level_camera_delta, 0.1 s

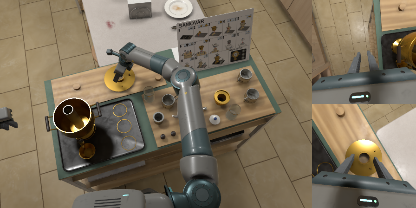R -206 1228 740, -31 94 12, 38 0 93, 76. L -639 1078 386, -4 99 13, 95 0 30, 26. Base. Camera 1294, 0 91 41, 100 0 0

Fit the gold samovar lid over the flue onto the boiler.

R501522502501500501500 L500500500 B500500500
